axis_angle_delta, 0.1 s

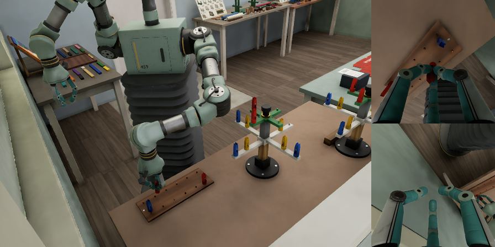R 370 -300 363, 0 0 -100, 37 93 0, 26, tips 0 -21 146, 18 10 146, -19 10 147. L 538 81 90, 0 0 -100, 48 -88 0, 6, tips 0 9 145, 11 -5 146, -11 -6 146. Base. Camera 1203 400 829, -81 -21 -55, -18 98 -10

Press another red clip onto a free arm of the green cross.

right position: 0.0 0.1 0.0; gripper: 2.6; thumb: 0.0 0.0 0.0; index: 0.0 0.0 0.0; middle: 0.0 0.0 0.0
left position: -1.8 4.5 4.5; rotation: 0.00 0.04 1.00 1.5; gripper: 0.0; thumb: 0.0 -1.4 -0.8; index: -2.0 0.9 -1.3; middle: 2.1 0.9 -1.3
base: 0.0 0.0 0.0
